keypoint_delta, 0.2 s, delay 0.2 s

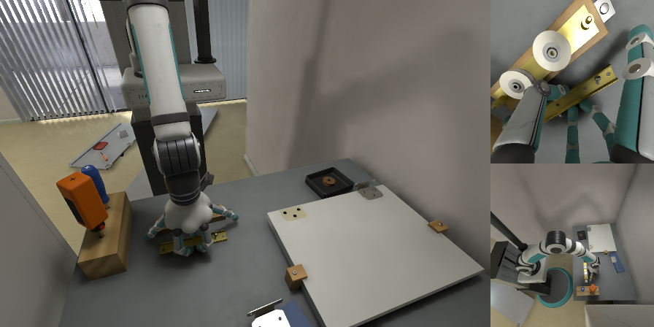R -116 479 335, 0 100 0, 27 0 -96, 27, tips 0 -22 146, 109 -35 132, 12 18 146, -12 18 145, -106 -35 135. Camera 493, 1 59 81, 100 -1 0

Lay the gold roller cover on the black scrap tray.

R500496501505500482496500516t500515492i491503507m494489494r504490495l507503506
